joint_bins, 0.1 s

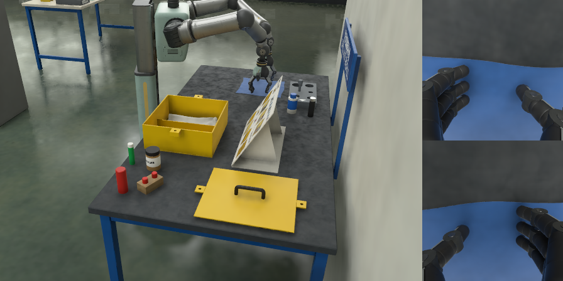R joints 109 15 -127 94 -58 16 4, 542 -94 24, -1 -1 -100, -96 29 1, 64, tips 0 -41 145, 23 40 147, 0 40 147, -23 40 146. L joints 105 12 -125 79 -61 20 -39, 604 91 26, 1 0 -100, 96 -29 1, 63, tips 0 41 145, 23 -39 147, 0 -39 147, -23 -40 147. Torso joints 666. Base. Camera 155 -2252 912, 4 87 -49, 100 -4 1

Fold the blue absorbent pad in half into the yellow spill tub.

126 128 130 127 127 127 127 130 128 128 128 128 128 128 128 128 128 128 128 128 127 128 128 127 129 128 128 128 128 128 128 128 128 128 128 128 128 128 128 128 128 128 128 128
